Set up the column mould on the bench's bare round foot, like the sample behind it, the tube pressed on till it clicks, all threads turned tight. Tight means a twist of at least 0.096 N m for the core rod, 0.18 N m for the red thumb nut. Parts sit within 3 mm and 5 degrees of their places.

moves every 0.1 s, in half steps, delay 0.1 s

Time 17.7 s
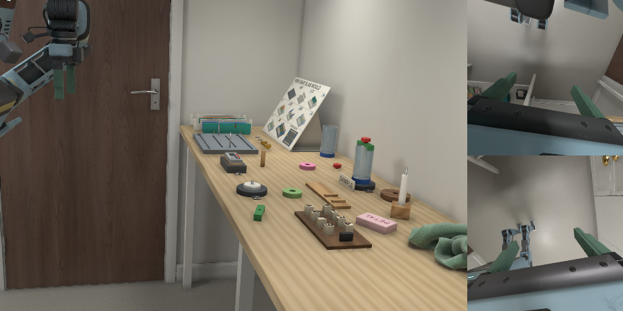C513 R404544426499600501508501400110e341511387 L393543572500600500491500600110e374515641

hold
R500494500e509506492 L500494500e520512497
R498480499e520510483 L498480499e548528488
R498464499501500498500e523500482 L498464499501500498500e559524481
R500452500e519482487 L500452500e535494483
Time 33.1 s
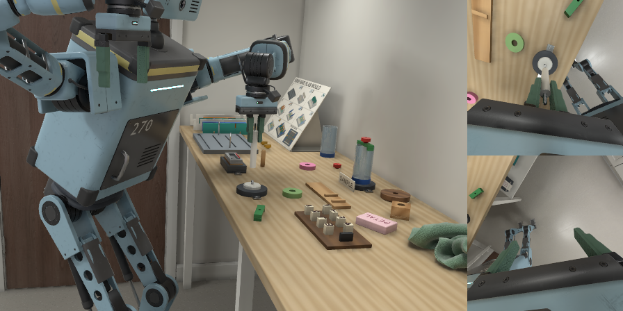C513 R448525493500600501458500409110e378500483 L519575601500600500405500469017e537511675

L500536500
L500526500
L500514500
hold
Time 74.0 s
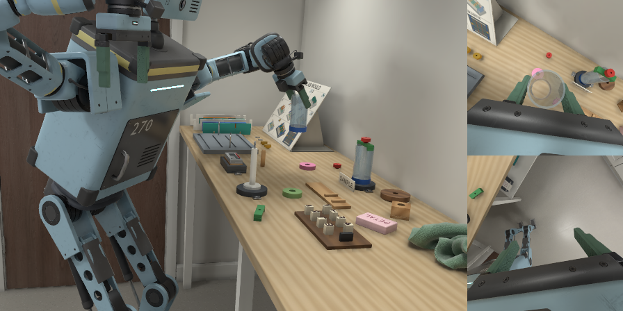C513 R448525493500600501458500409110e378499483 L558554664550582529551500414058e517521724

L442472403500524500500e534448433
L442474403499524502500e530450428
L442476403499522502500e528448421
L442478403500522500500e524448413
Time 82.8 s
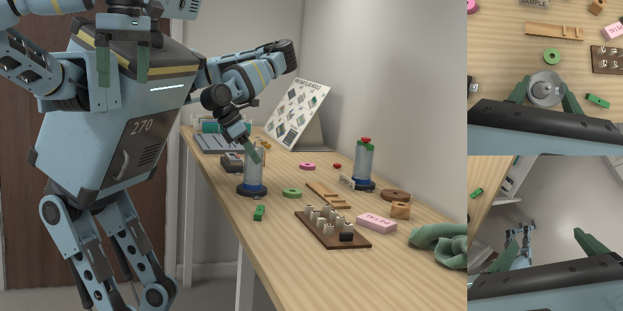C513 R448525493500600501458500409110e377499483 L521587601559581504507500400058e537514653

hold
hold
hold
hold
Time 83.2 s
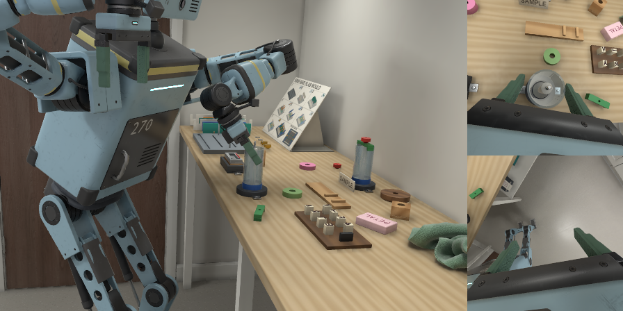C513 R448525493500600501458500409110e377499483 L521587601559581504507500400079e537514653

hold
L498474499500502503500
L497446498502502504500
L497420498
L498414493500500503518
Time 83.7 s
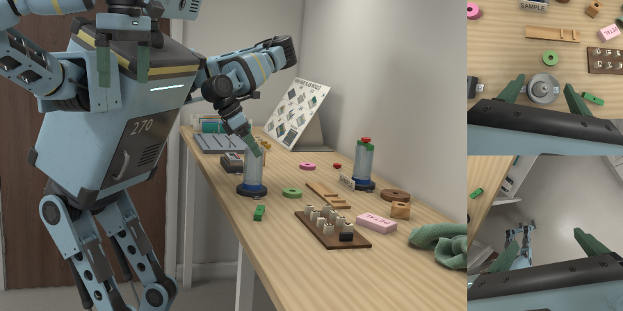C513 R448525493500600501458500409110e377499483 L521579601557582504506500400079e537511655

L501432461500504510500e486462505
L504460426500508520500
L505488402499510524500
L507508393498510526500
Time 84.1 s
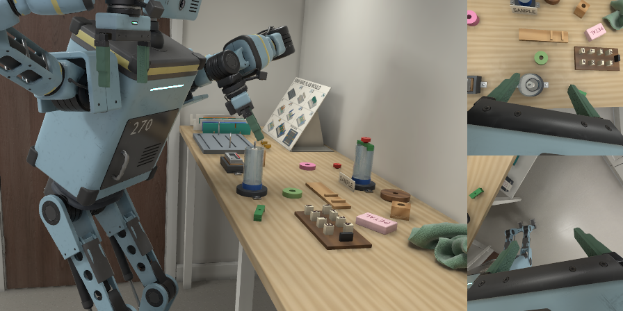C513 R448525493500600500458500409110e377499483 L522566590549587502502501400097e534504655

L507522393498510526500
L504530396499510524500
L502544402501510526500
L502560412501510526500
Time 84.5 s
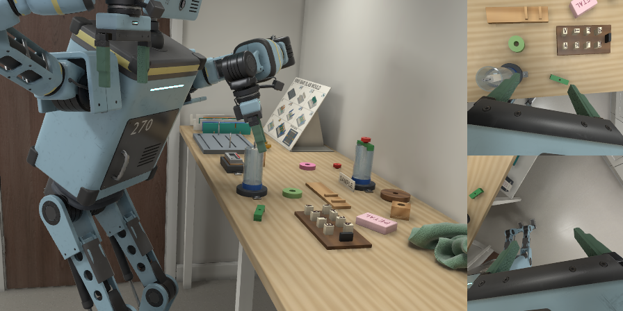C513 R448525493500600500458500409110e377499483 L523571567531595499495501400097e534511642

L501580431501510526500
L499594450501510526500
L499592472501510526500
L497582488501510523500
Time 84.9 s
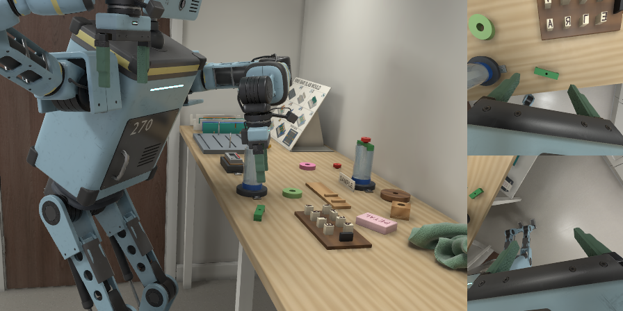C513 R448525493500600500458500409110e377499483 L523588554511599499487500401097e532525630

L495560496501508516500e501538498
L497540500502504511500e500522497
L498522499501502506500
L500514500
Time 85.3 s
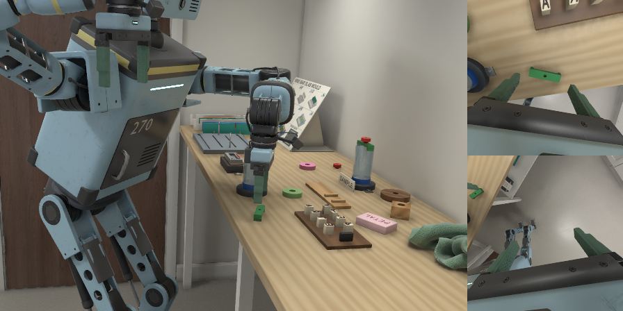C513 R448525493500600501458500409110e377499483 L522600553500600500483500401097e532534629

hold
hold
hold
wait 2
L500516500
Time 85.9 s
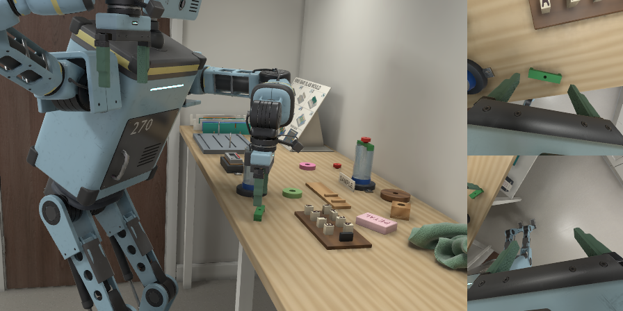C513 R448525493500600501458500409110e377499483 L522601553500600500482500402097e532535629

L500532500
L500540500500498500500
L502538501
L502532501
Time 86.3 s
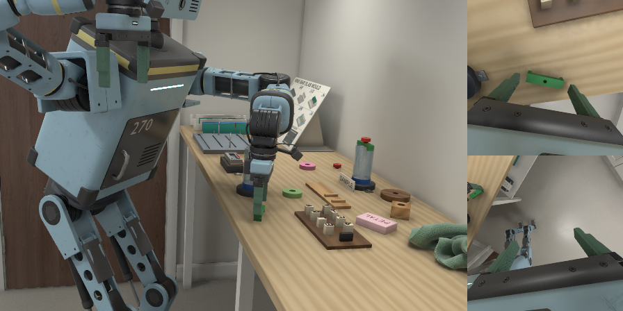C513 R448525493500600501458500409110e377499483 L522607553500600500483500401097e532538629

L500522500
L498510499
hold
L500500500
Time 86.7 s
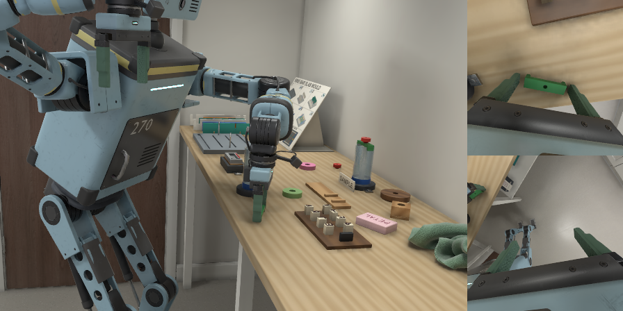C513 R448525493500600501458500409110e377499483 L522611553500600500483500401097e532541628

L502500501500500500475
hold
L500500500
hold
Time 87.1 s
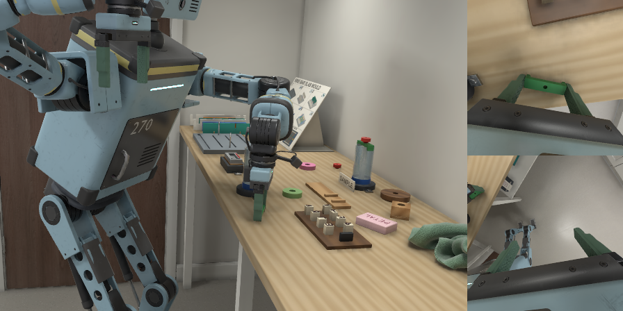C513 R448525493500600501458500409110e377499483 L522611553500600500483500401076e532541628

hold
hold
L500476500500496500496
L499450502500494500500
L500428507500490500500
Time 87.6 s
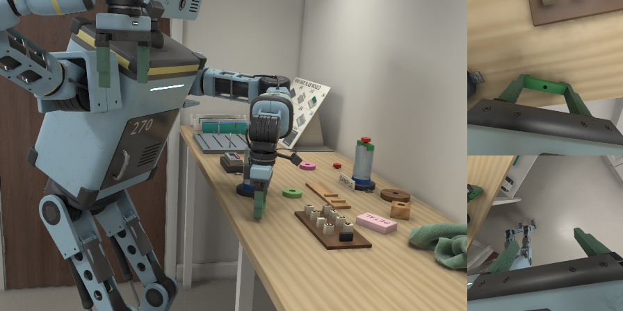C513 R449525493500600501458500409110e377499483 L522608553500600500485500401076e532540628

L498418513500488500500
L499408524500486500500
L497408538502486501500
L497412552502486501500
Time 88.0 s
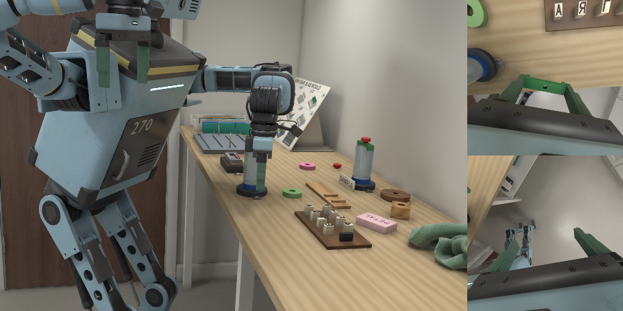C513 R448525493500600501458501409110e377499483 L522587558500600500496500400076e535528634

L494420562502486501500
L494432575500486500500
L494442582500486500500
L495448588502486501500
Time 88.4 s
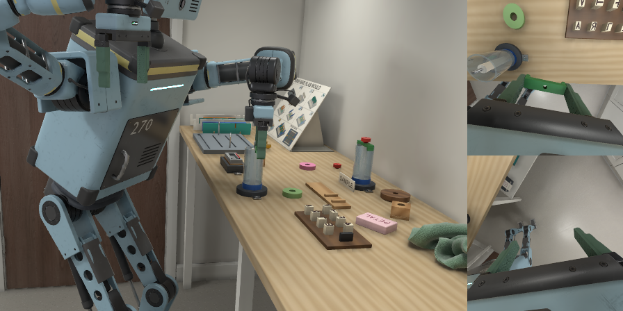C513 R448525493500600501458501409110e377499483 L521572574501600499506499400076e538519649

L494452590502486501500e507468585
L493460591502486501500
L493472591502486501500
L494502575502488501500
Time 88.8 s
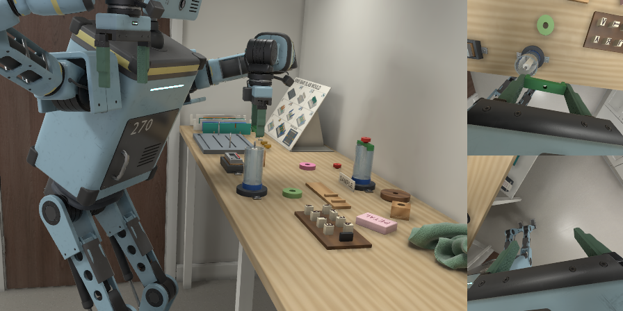C513 R448525493500600501458501409110e377499483 L519564591501600499516499401076e539515663

L497528555502488501500
L499540529502490501500
L500534510
L500522500500498500500
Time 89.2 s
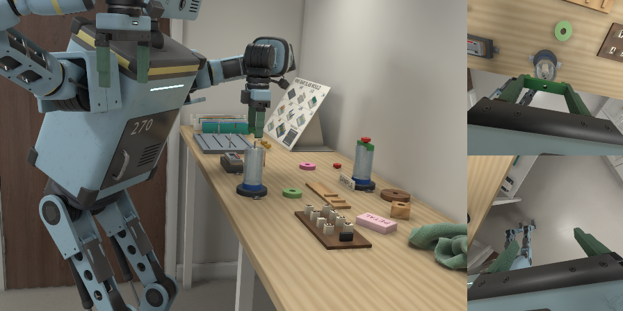C513 R448525493500600501458501409110e377499483 L519569601500600500523500403076e539517675

hold
hold
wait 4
L502502501
L503504500
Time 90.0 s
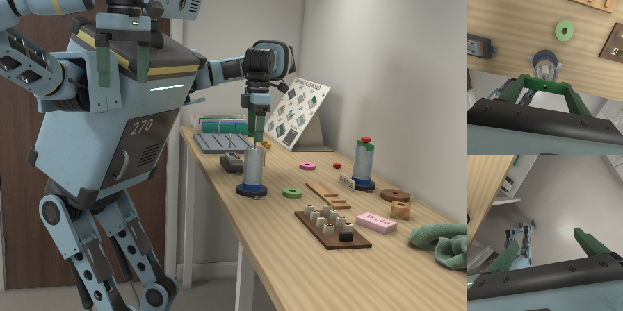C513 R448525493500600501458500409110e377499483 L519571601500600500524500403076e539519675

L503508500500502500500
L502510501
L502510501
L500510500
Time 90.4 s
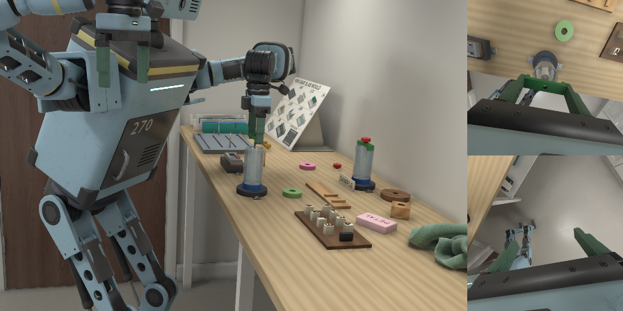C513 R448525493500600501458500409110e377499483 L519572601500600500523500403076e539520675

L500510500
L500510500
L500510500
L500510500
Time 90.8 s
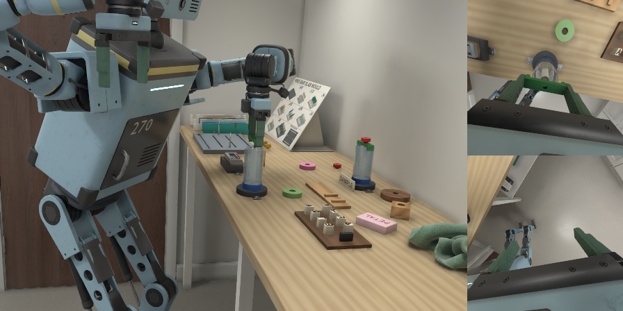C513 R448525493500600501458500409110e377499483 L519575601500600500523500403076e540521675

L500510500
L500510500
L500510500
L500510500
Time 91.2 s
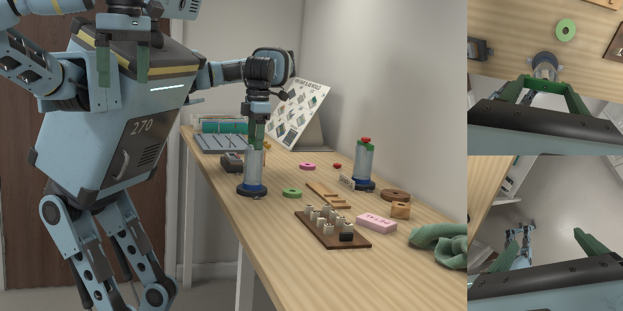C513 R448525493500600501458500409110e377499483 L519577601500600500523500403076e540522675

L500510500
L500510500
L500510500
L500510500
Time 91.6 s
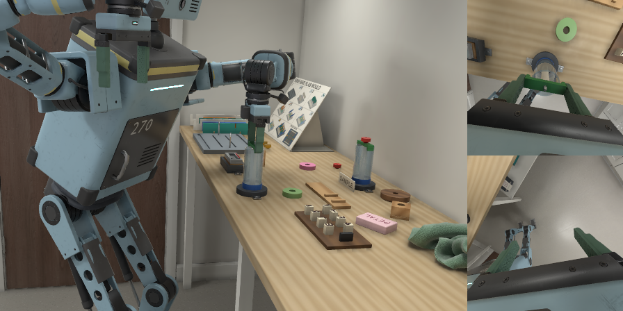C513 R448525493500600501458500409110e377499483 L519579601500600500523500403076e540523675

L500508500
L500500500
hold
hold
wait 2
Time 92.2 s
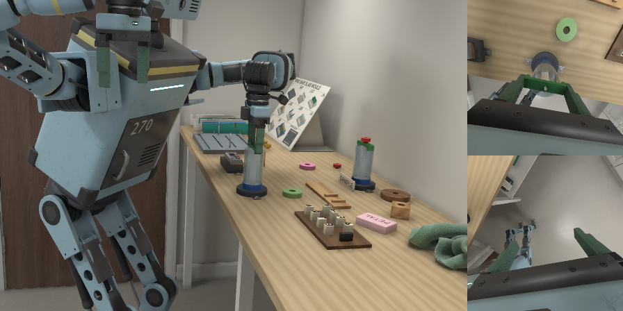C513 R448525493500600501458500409110e378499483 L519579601500600500523500403076e540523675

hold
L500500500500500500517
hold
hold
hold
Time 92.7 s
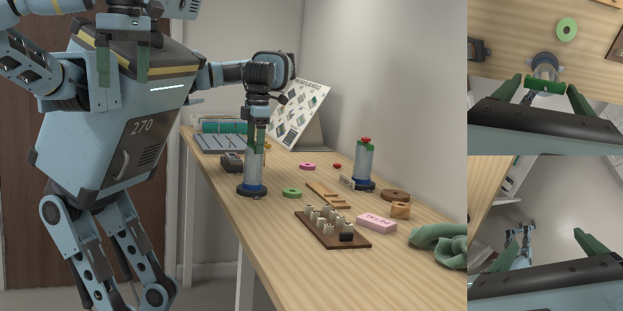C513 R448525493500600501458500409110e377499483 L519579601500600500523500403093e540523675

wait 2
L500474500
L503450502500498500460
L520444520500490500460
L540456544500482500460
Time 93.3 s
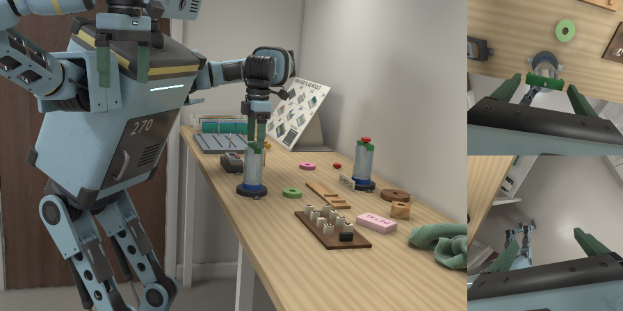C513 R448525493500600501458500409110e377499483 L519574601500600500523500403092e540521675

L560480564500474500473
L572504575500470500500
L575516577500470500500
L573520576500470500500e476518577
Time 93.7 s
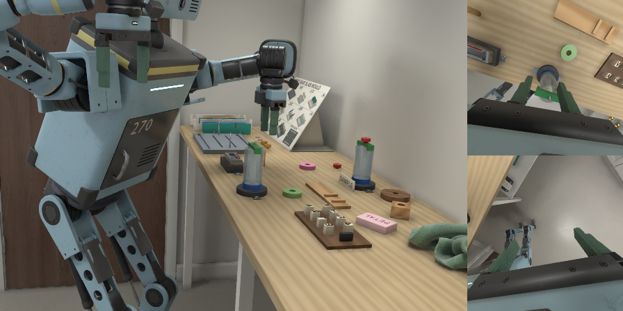C513 R448525493500600501458501409110e377499483 L531569613500600500540500408050e537521690

L573522576500470500500e474516570
L573522576500470500500e473516564
L573524576500470500500
L575524577500470500500
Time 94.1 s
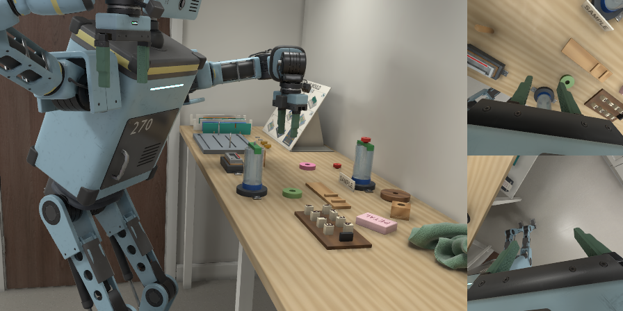C513 R448525493500600501458501409110e377499483 L547574630500600500560500420050e531525706

L573524576500472500500
L573524576501470498500
L573524576501470498500
L573524576500470500500
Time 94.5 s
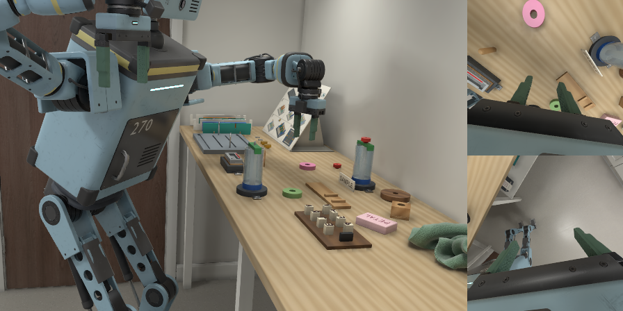C513 R448525493500600501458500409110e377499483 L563579647500600500576500435050e526530715

L573524576500470500500
L573524576501470498500e494502508
L573526576501470498500
L574526574501470498500
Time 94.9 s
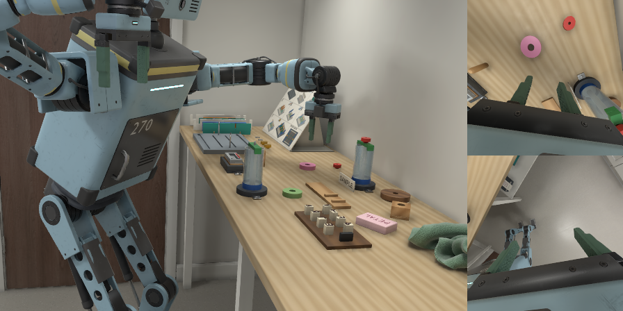C513 R448525493500600501458500409110e377499483 L578585664499600500589501454050e524532718

L573534573500470500500
L571536569500470500500
L559542558501472498500
L544546545501472498500
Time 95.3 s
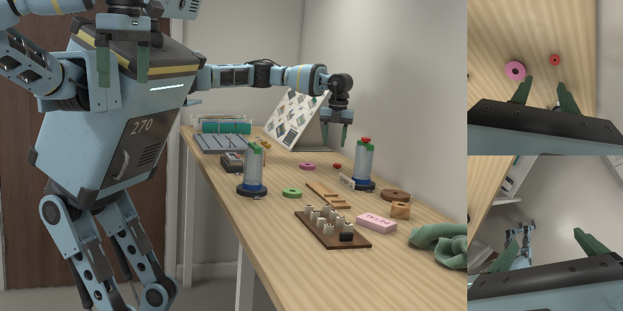C513 R448525493500600501458500409110e377499483 L595592682499600500598501478050e526535715

L525542523501478498500
L510532507500488497500
L501520498498494499500
L498510499500498500500
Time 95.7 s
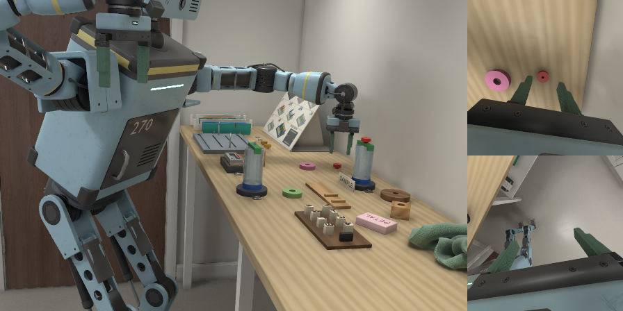C513 R448525493500600501458500409110e377499483 L600601687500600500600500491050e528538713

hold
L501502498
hold
L500502500
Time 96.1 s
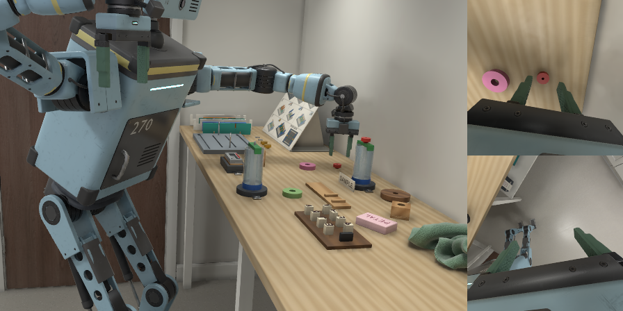C513 R448525493500600501458500409110e377499483 L600601687500600500600500492050e528538713

hold
hold
hold
L495522496
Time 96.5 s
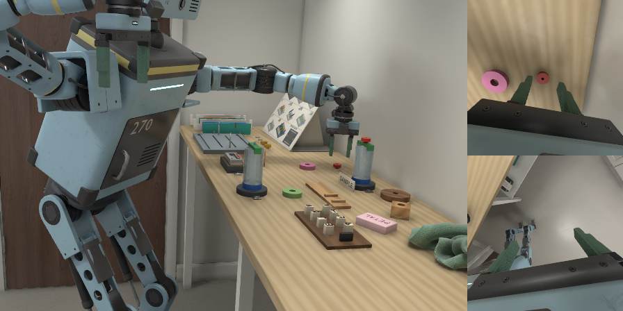C513 R448525493500600501458500409110e377499483 L600602687500600500600500492050e528538713

L492544494
L494546495
L498534496
L500518497
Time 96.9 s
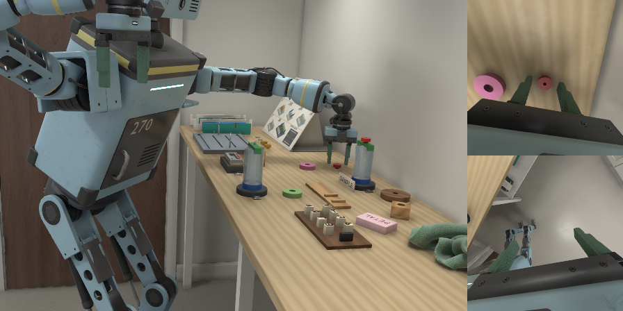C513 R448525493500600501458500409110e377499483 L598609686500600500600500492050e528540713

hold
L500500500
L499500502500500500472
hold
L500500500
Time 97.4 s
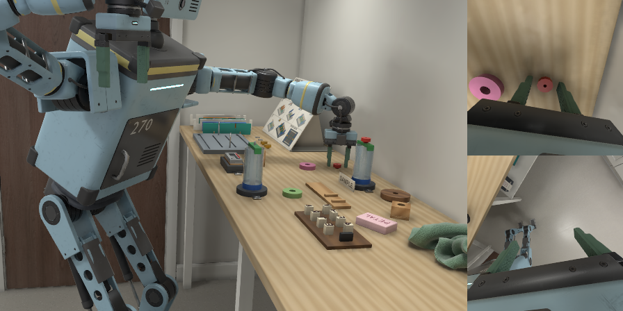C513 R448525493500600501458500409110e377499483 L598611686500600500600500492043e528541713

hold
hold
hold
L497476498500504500494
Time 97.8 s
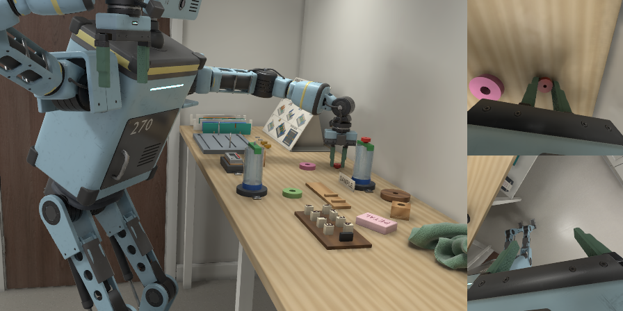C513 R448525493500600501458500409110e377499483 L598611686500600500600500492027e528541713

L492452491500508500500e492472511
L475438474500512500500e490470517
L456438455500514500500
L443444443500516500500
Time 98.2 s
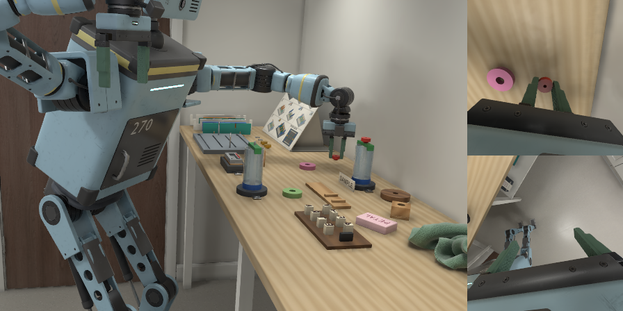C513 R448525493500600501458500409110e378499483 L595601682500600500599500485027e526537715

L437450434500516500500
L434460431500516500500
L430464429499516502500
L430466426500518503500
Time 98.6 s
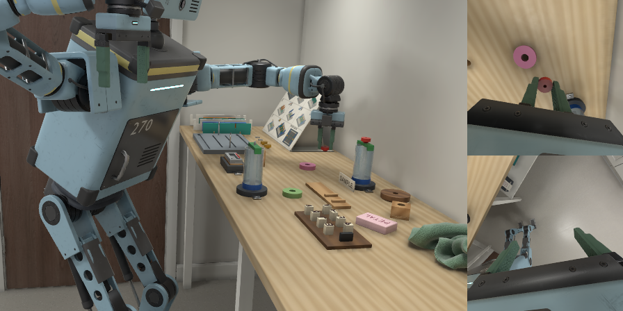C513 R448525493500600501458500409110e378499483 L579590666501600500596499472027e523534719

L428468425500518503500e508486489
L428470425499516502500e509484487
L430470426500516500500e514482478
L430470426500516500500
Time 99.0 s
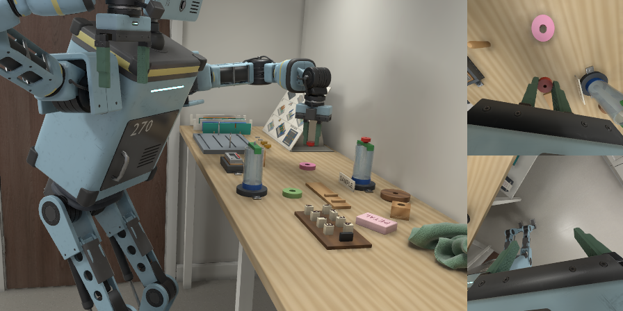C513 R448525493500600501458500409110e378500483 L566584651501600500592500461027e524531717

L430468426500516500500
L429474428500518503500
L433468426499518502500
L430470426500516500500e526478447
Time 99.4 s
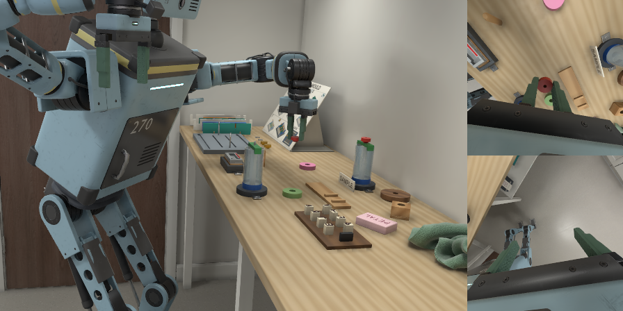C513 R448525493500600501458500409110e377499483 L549576633501600500586500448027e530527708

L429470428500516500500e524470443
L430470426500516500500
L431470425499516502500
L430474426499516502500
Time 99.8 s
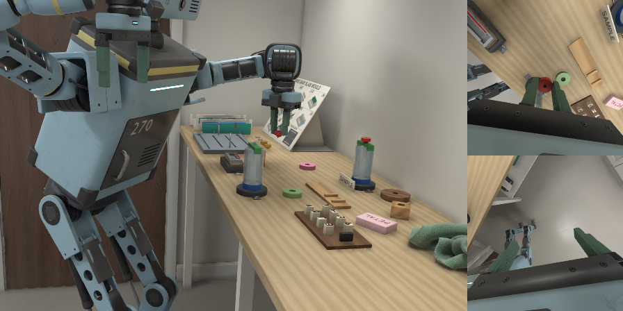C513 R448525493500600500458500409110e378499483 L536571619501600500580499440027e534523698

L432476427500516500500
L439484435500518500500
L449492445500516500500
L468508466499510502500
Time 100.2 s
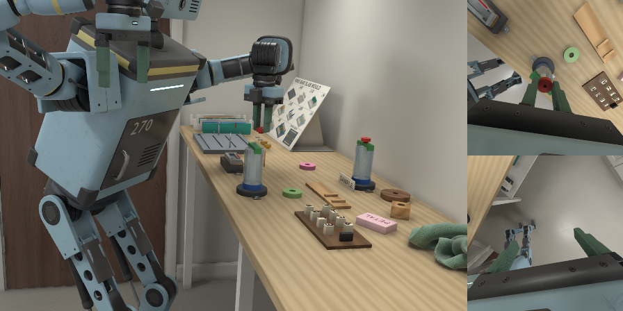C513 R448525493500600501458500409110e378499483 L521566603501600500571500429027e539517677

L485522484499506502500e503500482
L495520496e499502494
hold
L500500500
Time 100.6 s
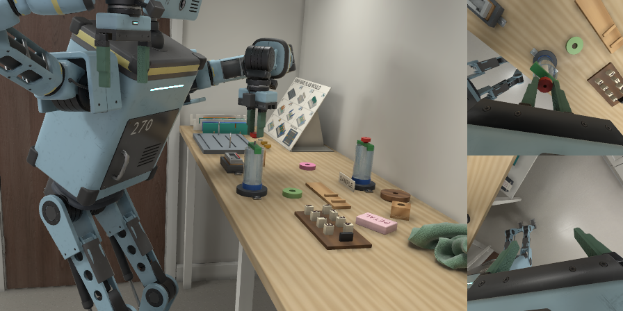C513 R448525493500600501458500409110e377499483 L519569601500600500569500427027e539518675

hold
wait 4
L502500501
L503504502
L503508502
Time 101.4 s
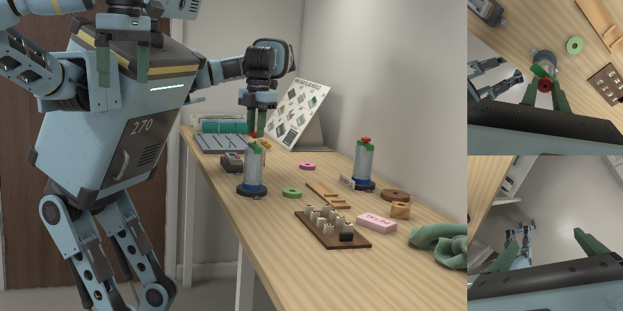C513 R448525493500600501458500409110e377499483 L519569601500600500569500427027e539518675

L502510501
L500510500
L500512500
L500512500
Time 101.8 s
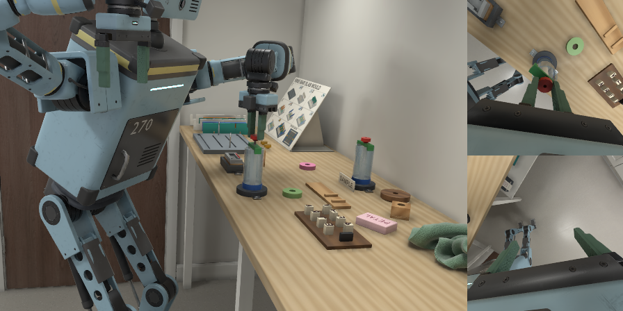C513 R448525493500600501458500409110e377499483 L519572601500600500569500427027e539519675

L500512500
L500512500
L500510500
L500500500
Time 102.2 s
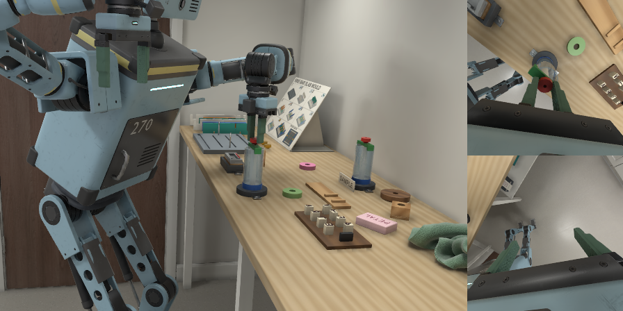C513 R448525493500600501458500409110e377499483 L519573601500600500569500427027e539520675

hold
hold
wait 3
L503500500501544498500
L503500500501586498500
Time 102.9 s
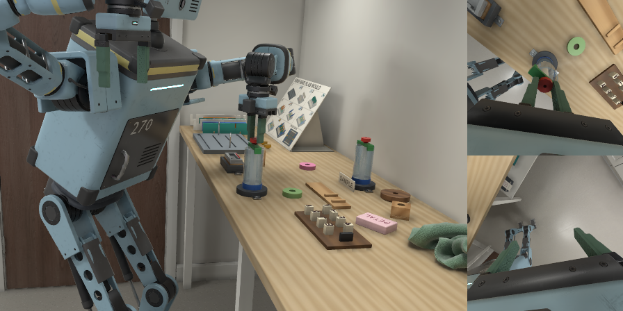C513 R448525493500600501458500409110e377499483 L519573601500600500569500427027e539520675

L503500500501604498500
L503500500501604498500
L501500498501604498500e501504496
L501500498501604498500
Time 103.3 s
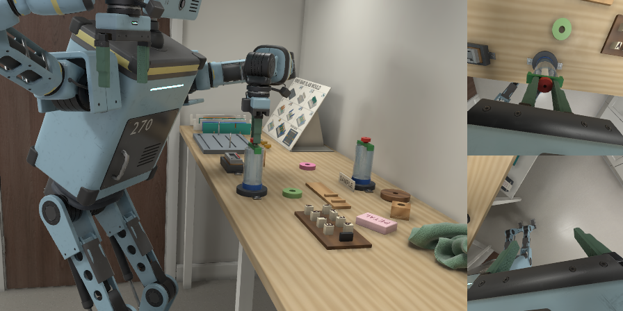C513 R448525493500600501458500409110e377499483 L519574601500600500506500400027e540524675

L500500500501604498500
L500500500501604498500
L500500500501604498500
L500500500501604498500e501506496
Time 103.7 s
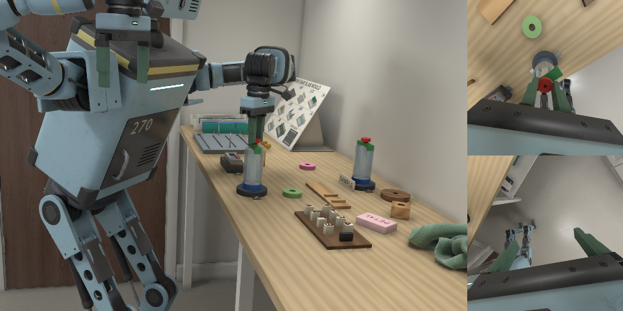C513 R448525493500600501458500409110e377499483 L519574601500600499434499424027e540526675

L500500500501604498500
L500500500501604498500
L500500500501604498500
L500500500501606498500e501504496
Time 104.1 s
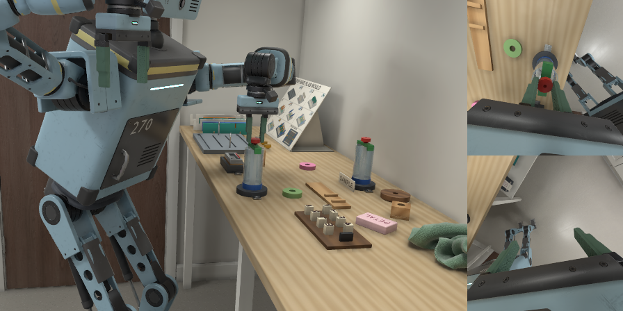C513 R448525493500600501458500409110e377499483 L519574601500600500400499492027e541528674

L502500501501606498500
L502500501501604498500
L500500500501604498500
L500500500500604497500
